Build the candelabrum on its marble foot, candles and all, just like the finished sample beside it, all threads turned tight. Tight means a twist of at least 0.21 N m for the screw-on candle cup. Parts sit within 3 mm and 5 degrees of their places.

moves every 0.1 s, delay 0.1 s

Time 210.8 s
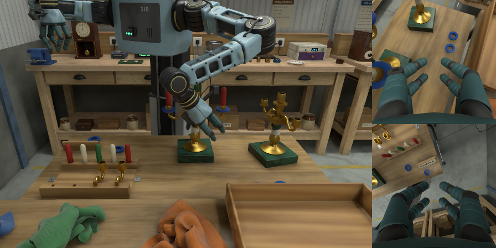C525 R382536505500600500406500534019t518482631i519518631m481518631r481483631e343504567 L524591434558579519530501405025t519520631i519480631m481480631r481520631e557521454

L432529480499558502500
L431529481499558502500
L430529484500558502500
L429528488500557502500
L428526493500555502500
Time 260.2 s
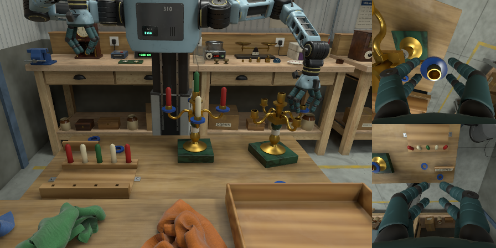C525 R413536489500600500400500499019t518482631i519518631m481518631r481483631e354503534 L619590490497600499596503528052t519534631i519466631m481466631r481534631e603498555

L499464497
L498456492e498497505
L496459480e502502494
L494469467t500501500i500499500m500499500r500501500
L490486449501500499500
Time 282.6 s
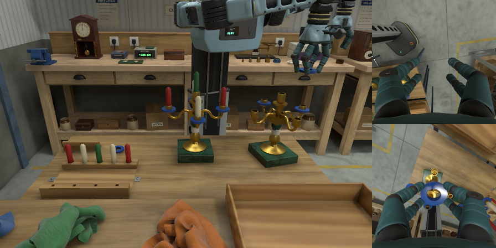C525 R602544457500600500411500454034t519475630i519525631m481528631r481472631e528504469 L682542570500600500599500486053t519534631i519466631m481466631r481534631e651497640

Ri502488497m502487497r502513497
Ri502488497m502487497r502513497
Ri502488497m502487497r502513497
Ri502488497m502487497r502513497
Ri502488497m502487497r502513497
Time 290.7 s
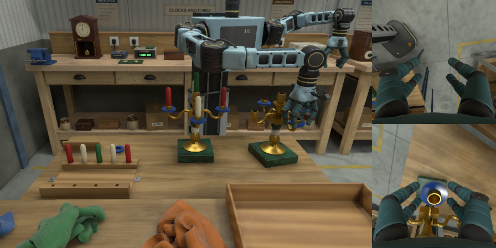C525 R601590456499600502410500455052t518466631i519533631m481535631r481465631e527537469 L683564571500600500599500486053t519534631i519466631m481466631r481534631e651519640

R498479500
R495464499
R489455497
R477451492
R465455487
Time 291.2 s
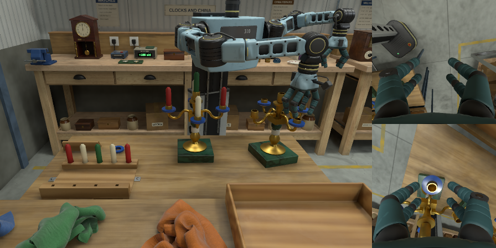C525 R599578456499600502410500455052t518466631i519534631m481535631r481465631e526533468 L683564571500600500599500486053t519534631i519466631m481466631r481534631e651519640

R450465482500499500500
R438476478t500499500i500502500
R430487476500498500500e440490495
R426496476e436493500
R425504478
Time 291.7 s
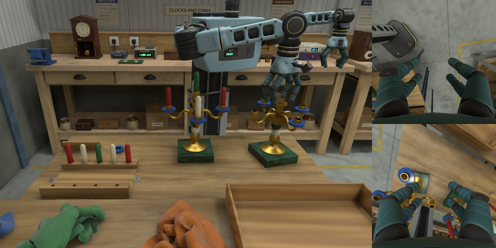C525 R573566445500600501411501454054t518465631i519535631m481535631r481465631e501526465 L683564570500600500599500486053t519534631i519466631m481466631r481534631e651520640

R425509480501498501500
R425513482
R425516483500498501500
R424519486500498500500
R424520489
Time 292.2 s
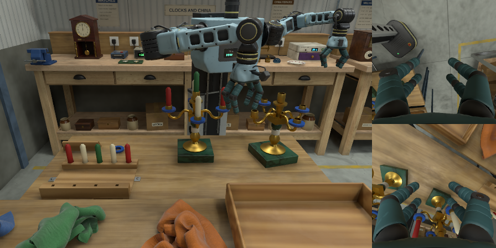C525 R544570438500600501412501452054t518465631i519535631m481535631r481465631e479528469 L683564571500600500599500486053t519534631i519466631m481466631r481534631e651520640

R425521494500498501500
R426521498500498501500
R426521505500498501500
R427521511500498500500
R430521521500498500500
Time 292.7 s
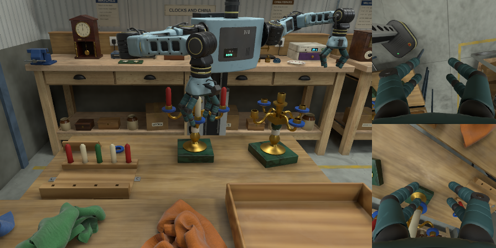C525 R508581436500600501414501449054t518465631i519535631m481535631r481465631e452531487 L683564570500600500599500486053t519534631i519466631m481466631r481534631e651520639

R433521530499497500500
R437522538
R441523544500497501500
R445524548
R448526550501498500500e485486564
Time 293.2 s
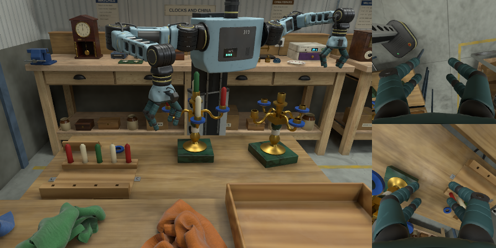C525 R481591452500600500416500446054t518465631i519535631m481535631r481465631e437526514 L682564571500600500599500486053t519534631i519466631m481466631r481534631e652520639

R449529549500498500500e491486563
R450532549500498500500e497488558
R450534547500498500500e501488553
R451536545e504490545
R450538543501498500500e505492537
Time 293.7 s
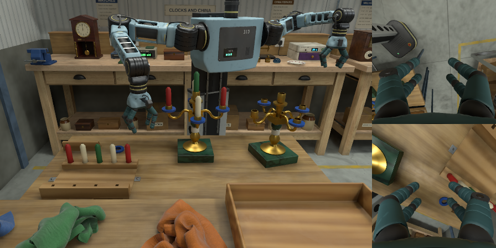C525 R458605473501600500418500443054t518465631i519535631m481535631r481465631e435521540 L682564571500600500599500486053t519534631i519466631m481466631r481534631e652520639

R450540541e505496527
R451540537500498501500e504499521
R455538532e502501513
R464530525e501503506
R474522517
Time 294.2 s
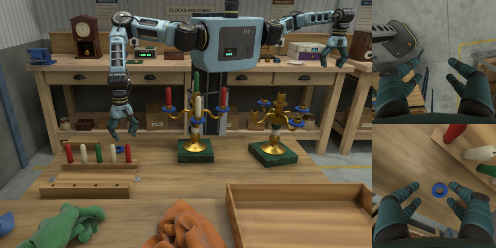C525 R438622488501600500419500441054t518465631i519535631m481535631r481465631e437520549 L682564571500600500599500486053t519534631i519466631m481466631r481534631e651519639

R486512509e500499497
hold
hold
R500500500500499500500
R500500500
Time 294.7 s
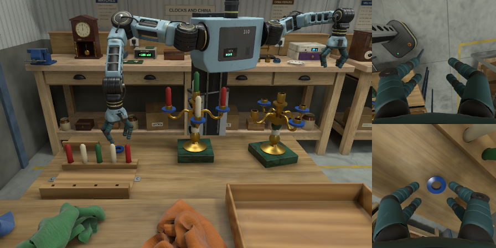C525 R434625491500600500419500441054t518465631i519535631m481535631r481465631e437520548 L682564571500600500599500486053t519534631i519466631m481466631r481534631e652520639

hold
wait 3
R501500499
R502500499
hold
hold
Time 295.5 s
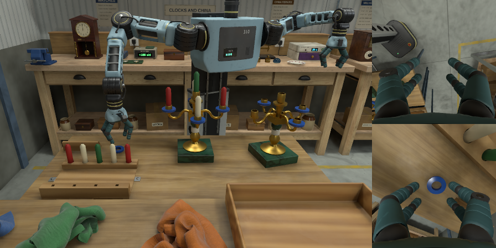C525 R434625491500600500420500441054t518465631i519535631m481535631r481465631e437520548 L682564571500600500599500486053t519534631i519466631m481466631r481534631e652520639

R500500500
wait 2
R497508501
R494517502
R494527502
R496532501e496515485
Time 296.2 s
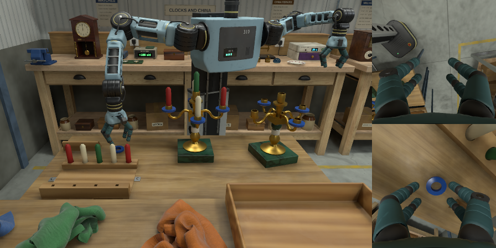C525 R433630491500600500420500441054t518465631i519535631m481535631r481465631e436522545 L682564571500600500599500486053t519534631i519466631m481466631r481534631e652520639

R498528500e496515485 Le500498499
R499521500e497511488
R500511500e499506493 Le500497500
hold
hold
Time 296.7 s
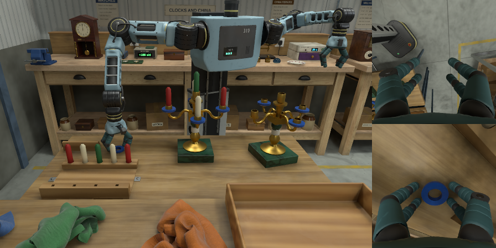C525 R433638491500600500420500441054t518465631i519535630m481535631r481466631e435526541 L682564571500600500599500486053t519534631i519466631m481466631r481534631e651519639

Rt500505501i500495501m500495501r500505501
hold
Rt500505500
Rt500505500i500495500m500495500r500505500
Rt500506500i500495500m500495500r500505500
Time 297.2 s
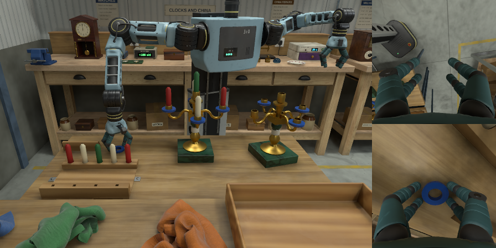C525 R433638491500600500420500441045t518470631i519531631m481532631r481468631e435526541 L683564571500600500599500486053t519534631i519466631m481466631r481534631e651520639

Rt500505500i500495500m500494500
Rt500505500i500495500r500506500
Rt500503500i500494500m500494500r500506500
Rt500500499i500499500m500499500
Rt500502499i500498499m500498499r500502499
Rt500506499i500493498m500492498r500508498
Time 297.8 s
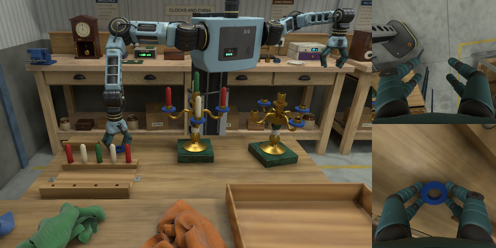C525 R433638491500600500420500441039t518473631i519528632m481530632r481472632e435526541 L683564571500600500599500486053t519534631i519466631m481466631r481534631e651520639

Rt500509498i500487497m500487497r500513497
Rt500510497i500485496m500485496r500515496
Rt500509498
Rr500513497
Rm500486497
hold
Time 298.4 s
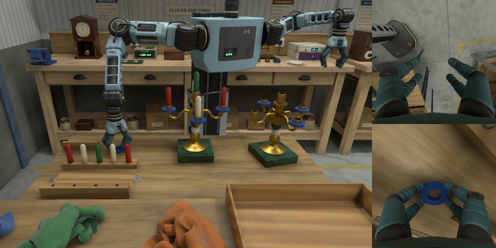C525 R433638491500600500420500441035t519475631i519526631m481528631r481474631e435526541 L682564571500600500599500486053t519534631i519466631m481466631r481534631e651520639

hold
R500497500
R500490500
R501474499500501500500
R503458498e505482520
R509442494e508478525
R515432490e510476524
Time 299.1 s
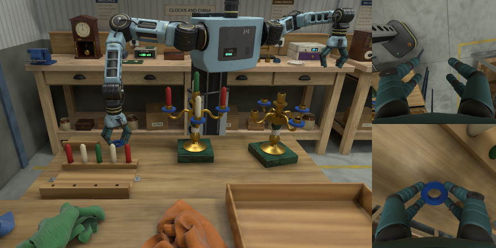C525 R433629490500600500419500441035t519475631i519526631m481528631r481474631e436522545 L682564571500600500599500486053t519534631i519466631m481466631r481534631e651519639

R522429484501501500500e509478518
R528430479e507481510
R535435474501502499500e503487500
R541440471500502499500e500491492
R547445469500502499500e496497482
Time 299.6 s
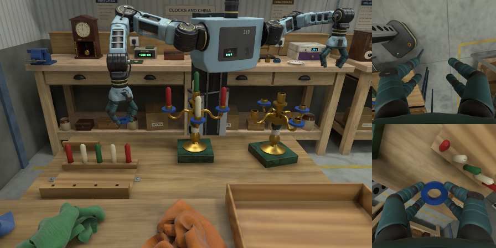C525 R444599482500600500418500443035t519475631i519526631m481528631r481474631e439513552 L682564571500600500599500486053t519534631i519466631m481466631r481534631e651520639

R551450467500503499500e493502473
R555455466
R558458466500503499500
R561461466501504499500
R564464467500504499500
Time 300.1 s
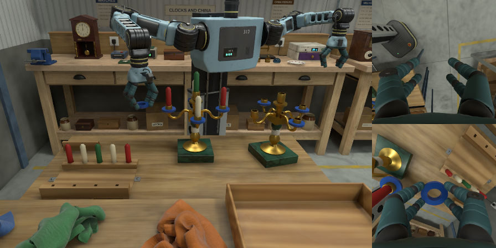C525 R467578468500600500416500446035t519475631i519526631m481528631r481474631e437513539 L682564571500600500599500486053t519534631i519466631m481466631r481534631e651520639

R566467468500504499500
R568469471500504499500
R569470474500505499500
R571471477500505499500
R573472482500505499500
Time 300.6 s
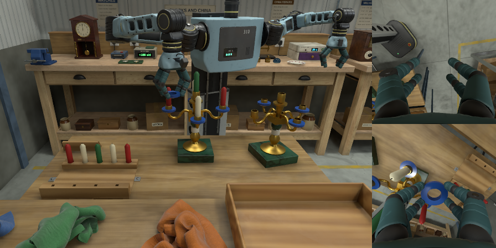C525 R499562454501600501412501452035t519475631i519526631m481528631r481474631e442525502 L682564571500600500599500486053t519534631i519466631m481466631r481534631e651520639

R574474486500506499500e555532425
R576478493500506499500e558514437
R578482500499507499500e558497449
R578490510499506500500e553483461 Le500500500
R575499518499507499500e548476471 Le500499500
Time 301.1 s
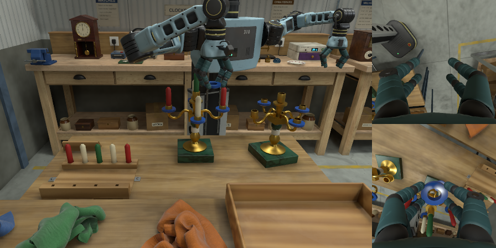C525 R529554451501600501408502460035t519475631i519526631m481528631r481474631e462532478 L683564570500600500599500486053t519534631i519466631m481466631r481534631e651520639

R569512528499507499500e542478479
R562523536499506498500e538487484
R551535544500505498500e534501487
R542543548500505498500e529509490
R531548549
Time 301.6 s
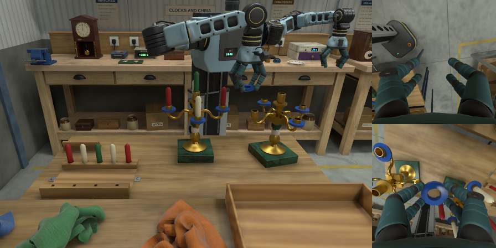C525 R559564466501600500405501469035t519475631i519526631m481528631r481474631e484526467 L683564571500600500599500486053t519534631i519466631m481466631r481534631e651519640

R523548546501503498500
R515539537
R509529528
R503517516
hold
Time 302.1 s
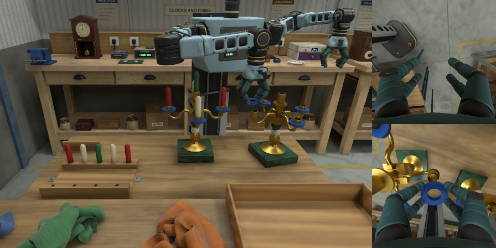C525 R566580481503600500404503472035t519475631i519526631m481528631r481474631e490532466 L683564571500600500599500486053t519534631i519466631m481466631r481534631e651520640

R499502503
hold
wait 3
R498499500
R497499500
hold
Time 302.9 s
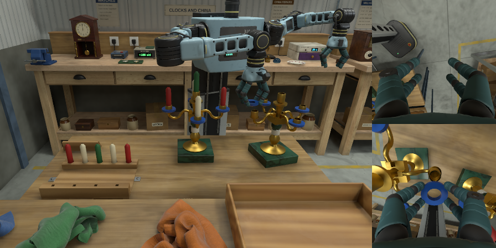C525 R566581482503600501404503472035t519475631i519526631m481528631r481474631e490533466 L683564571500600500599500486053t519534631i519466631m481466631r481534631e651520640

R498500501
hold
hold
R500501493
R502502486
R504503480
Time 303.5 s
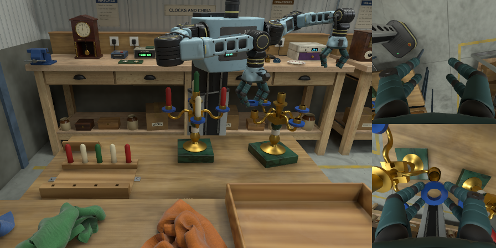C525 R567581480503600501404503472035t519475631i519526631m481528631r481474631e490533466 L683564571500600500599500486053t519534631i519466631m481466631r481534631e651520640

R504504480499501499500
R503505486
R501506494
R499506499
R499506501
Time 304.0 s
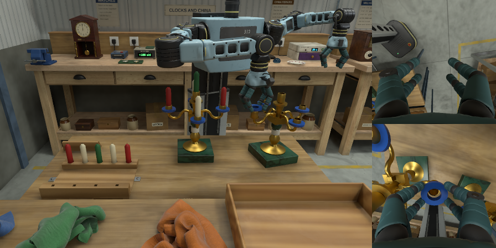C525 R568584474504600500404504472035t519475631i519526631m481528631r481474631e490534466 L683564571500600500599500486053t519534631i519466631m481466631r481534631e651520640

R499506501
R499506500
hold
hold
hold
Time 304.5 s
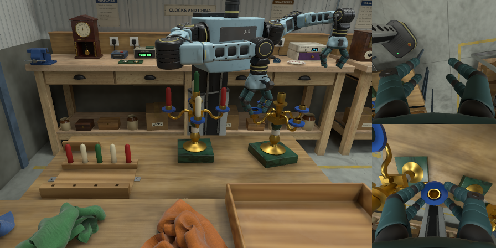C525 R568586474504600500404504472035t519475631i519526631m481528631r481474631e490535466 L683564571500600500599500486053t519534631i519466631m481466631r481534631e651520640

R499505501
R499510501
R499513501
R499511501
R499507501
hold
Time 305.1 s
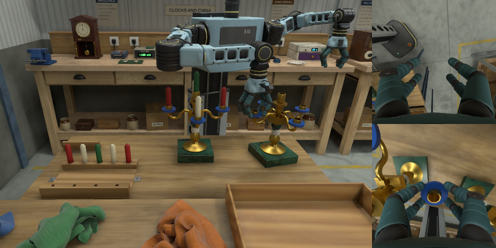C525 R568590474504600500404504472035t519475631i519526631m481528631r481474631e490537466 L683564571500600500599500486053t519534631i519466631m481466631r481534631e651520640

hold
hold
Rt500504499i501493499m501493499r501507499
Rt500501500i500500501m500501500r500500499
Rt500498500i500502500m500502500r500498500
Rt500496500i500504500m500504500r500496500
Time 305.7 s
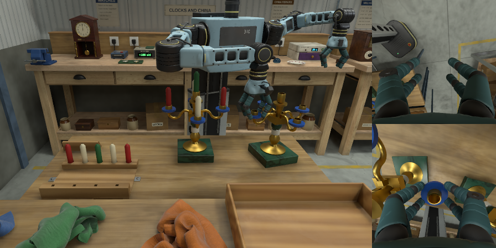C525 R569590474504600500404504472037t519475631i519528631m481530631r481473631e490537466 L683564571500600500599500486053t519534631i519466631m481466631r481534631e651520640

Rt500492500i500506499m500506500r500493500
Rt500491500i500507500m500506500r500493500
Rt500495500i500504500m500502500r500495500
Rr500498500
hold
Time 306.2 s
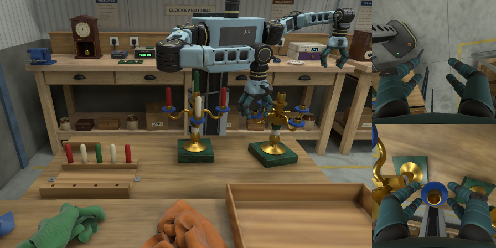C525 R569591474504600500404504472052t519466631i519534631m481535631r481466631e490537466 L683564571500600500599500486053t519534631i519466631m481466631r481534631e651520640

hold
R499490500
R498478500
R496462500
R491450500500502500500
R479442498500505500500
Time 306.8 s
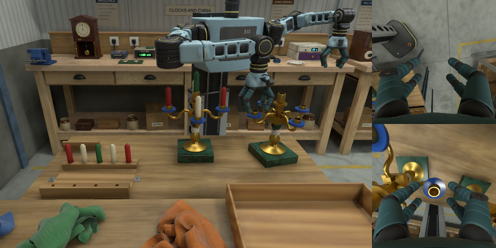C525 R568579474504600500404504473052t519466631i519534631m481535631r481466631e490532466 L683564571500600500599500486053t519534631i519466631m481466631r481534631e651520640

R465442497501508501500t500506500i500495500m500494500r500506500
R448451495501512501500t500510500m500490500r500510500
R435462494501516501500t500505500i500495500m500495500r500505500e445485523
R426475493500519501500t500505500i500495500m500495500r500505500
R422485493501521501500t500503500i500495500m500496500r500504500
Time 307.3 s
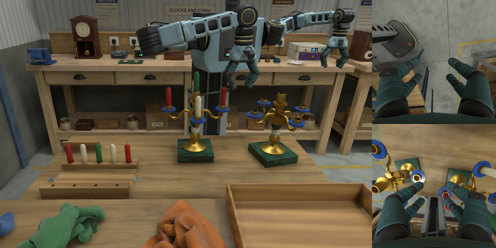C525 R546559472504600499400504492040t519473631i519529631m481528631r481472631e470525473 L683564571500600500599500486053t519534631i519466631m481466631r481534631e651520640

R420494493501523502500i500495500
R420500492501524502500t500507498i500489497m500489497r500511497
R420503492501525502500t500501500i500499500m500499500r500501500
R420507493501527502500i500500501
R421513494501527502500t500497501i500503501
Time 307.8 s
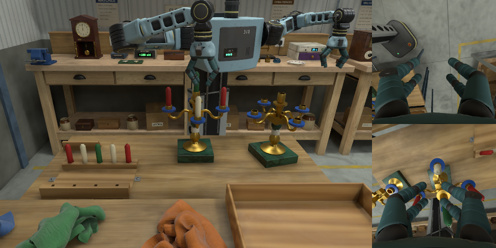C525 R512559467503600499404503528029t519478630i519523631m481522630r481478630e444527499 L683564570500600500599500486053t519534631i519466631m481466631r481534631e652520639

R424522495501527503500e471504567
R429534496501524503500e480504562
R434544497501521502500e487504556
R440553497500516502500
R445558498500513501500
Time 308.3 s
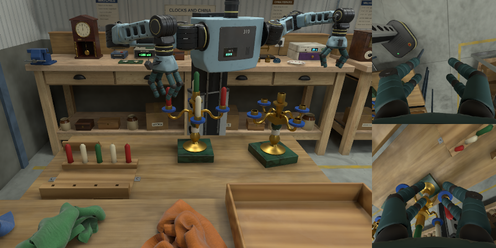C525 R484571465501600500418501557032t519476631i519524631m481524631r481477631e436529521 L682564571500600500599500486053t519534631i519466631m481466631r481534631e651520639

R449562499500510501500
R451564500500508501500e499499521
R454563500499506502500e500500512
R459560500499505502500e499502507
R467549501
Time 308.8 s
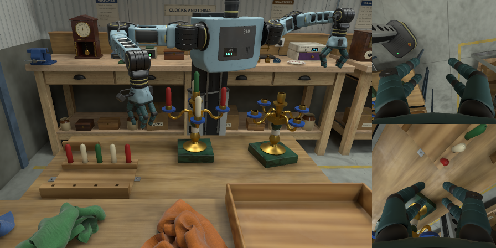C525 R463598464501600501426500568032t519476631i519524631m481524631r481477631e435528533 L682564571500600500599500486053t519534631i519466631m481466631r481534631e651519639

R476535501499502501500
R486520501
hold
hold
hold
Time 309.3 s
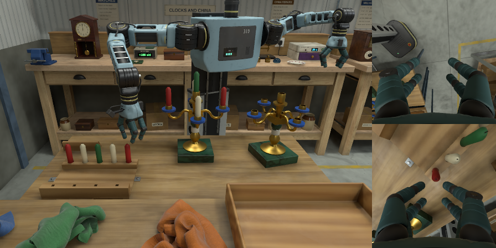C525 R455610464500600500428500569032t519476631i519524631m481524631r481477631e435528533 L682564571500600500599500486053t519534631i519466631m481466631r481534631e651519639

hold
hold
R501500500
R502500500
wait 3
R497507500
